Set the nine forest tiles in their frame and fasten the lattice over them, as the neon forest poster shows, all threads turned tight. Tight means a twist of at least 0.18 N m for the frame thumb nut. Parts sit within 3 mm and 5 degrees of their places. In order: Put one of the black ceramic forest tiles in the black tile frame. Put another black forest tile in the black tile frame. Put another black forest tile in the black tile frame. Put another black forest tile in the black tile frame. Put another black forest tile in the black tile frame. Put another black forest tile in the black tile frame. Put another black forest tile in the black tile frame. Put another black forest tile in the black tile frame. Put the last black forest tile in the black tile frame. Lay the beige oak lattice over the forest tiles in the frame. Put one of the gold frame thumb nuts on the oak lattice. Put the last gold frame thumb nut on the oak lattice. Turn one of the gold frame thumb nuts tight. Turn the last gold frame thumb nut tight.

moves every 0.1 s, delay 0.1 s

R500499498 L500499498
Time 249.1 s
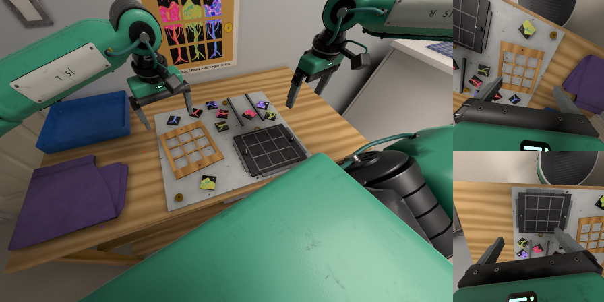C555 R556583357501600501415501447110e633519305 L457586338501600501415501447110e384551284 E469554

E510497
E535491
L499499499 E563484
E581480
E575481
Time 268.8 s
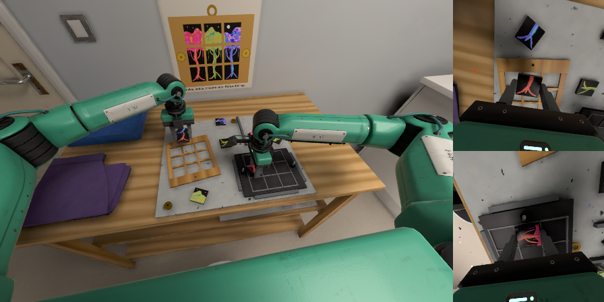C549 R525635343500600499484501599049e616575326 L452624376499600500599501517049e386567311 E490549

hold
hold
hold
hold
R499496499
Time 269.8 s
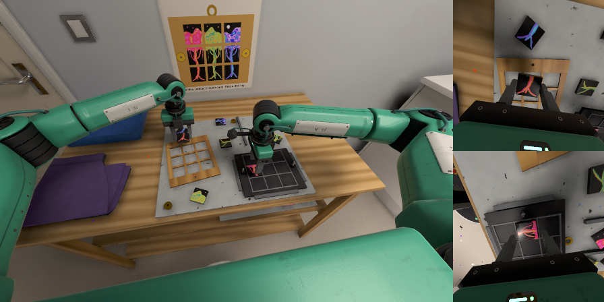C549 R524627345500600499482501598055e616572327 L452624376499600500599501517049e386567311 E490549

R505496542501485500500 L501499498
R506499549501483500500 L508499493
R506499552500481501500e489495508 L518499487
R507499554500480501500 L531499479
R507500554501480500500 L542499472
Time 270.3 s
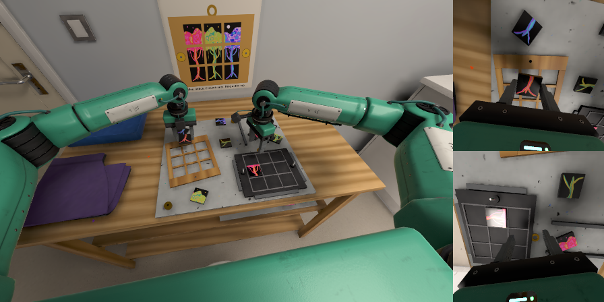C549 R527625367500600498455502589060e612569329 L455624373499600500599501517049e387567311 E490549

R506503550502482500500 L549499467
R505506544502484500500 L552499466500500500500
R505511533501488500500 L553498465
R503513522501492500500 L553498464
R501509511501496500500 L553498464
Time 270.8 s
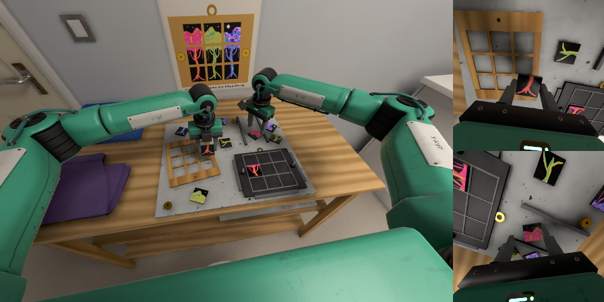C549 R531627392500600498430501572060e603569334 L481624357499600500599501517049e399569317 E490549

L553498464
L553498465
L552499465
L548500467
L542502471
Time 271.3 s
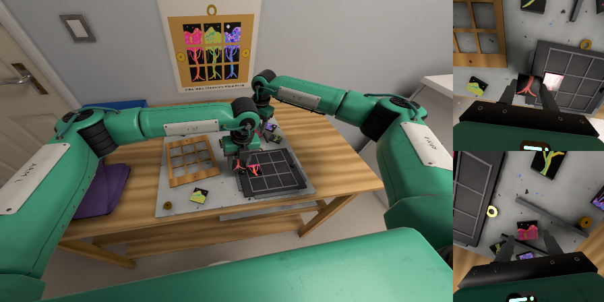C549 R531630395500600499428501569060e602570335 L510624339499600500599501517049e420570322 E490549

L532507478
L522511485
L510508492
hold
hold
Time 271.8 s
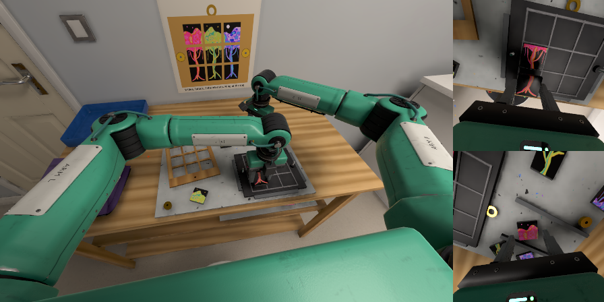C549 R531630395500600499428501569060e601570335 L526628329499600499599501517049e434573323 E490549

hold
hold
L500499499
L500503500
L500509501
L500513501
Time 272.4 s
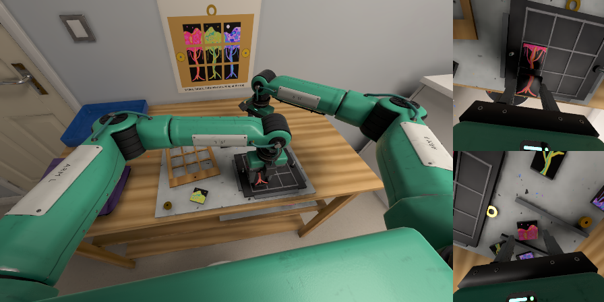C549 R531630395500600499428501569060e602570335 L526629329499600499599501517049e434573323 E490549

L500512501
L499509500501500500500
L499505499
L499502497
L498500496
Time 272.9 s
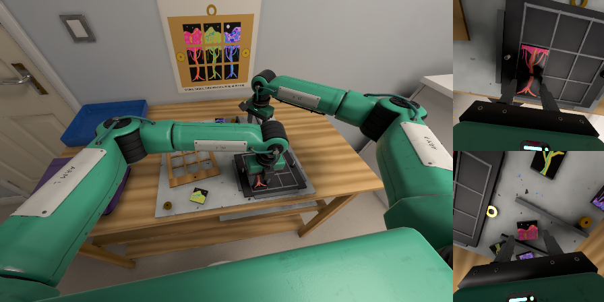C549 R531630395500600499428501569060e602570335 L526635330499600500599501517049e435576323 E490549

L497500497
L499501499
L500501500500500500510
L500500499500500500506
hold
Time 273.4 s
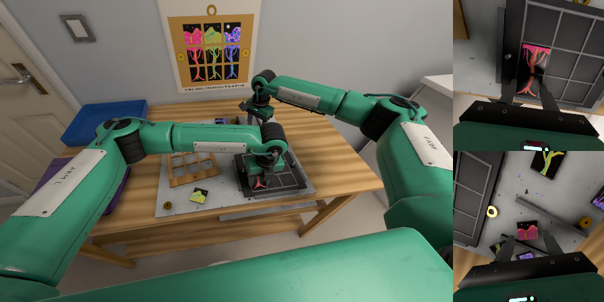C549 R531630395500600499428501569060e602570335 L526635329499600500599501517054e434576323 E490549

L499499499
R500503499500502500500
R500511498500505500500
R500516498500506500500 L499492499
R500514498500505500500 L499478499
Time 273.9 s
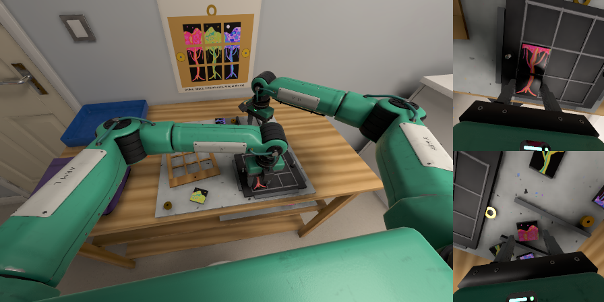C549 R531632395500600499430501572060e602571335 L526635329499600500599501517055e434576323 E490549

R499509498 L495471502500501500503
R499505498 L487475508500503500500
R499503499 L477484517500504500500
L466493525500506500500
R499500499500500499479 L458499531500507500500
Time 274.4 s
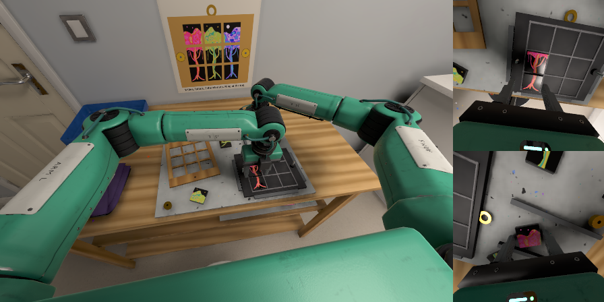C549 R531638395500600499433501575060e601574335 L520624333499600500599501514058e429570324 E490549

R499499499 L454500535500508500500
L452499536500509500503
L451499537500509500500
R500493499 L451499537500508500500
R499485499 L452500537500508500500
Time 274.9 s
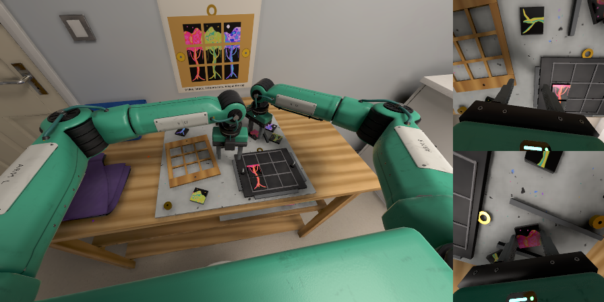C549 R531638395501600499433501575049e601574335 L496624352499600500600501498061e410569320 E490549

R499475496501504500500 L452500537500509500500
R498468492500511500500 L452499536500509500500
R497471486500521500500 L451499536500509500500
R495483480500530500500 L451499537500509500500
R493493475499537500500 L454499535501508500500
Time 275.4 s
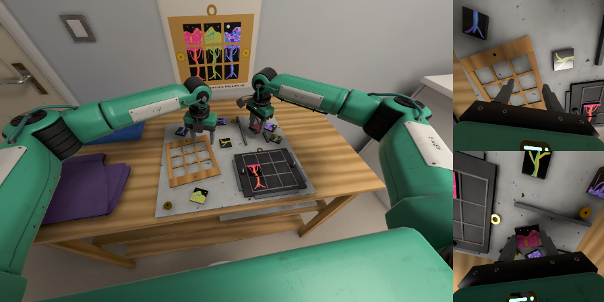C549 R531626392500600500447501585049e604569334 L471624372499600500598500482061e397567316 E490549

R493498472499542500500e504500498 L458499532501507500500
R493499471499544500500 L465500526500506500500
R493499471499545500500 L475499519500505500500
R493499471499545500500 L486499510
R493499472499545499500 L494499504
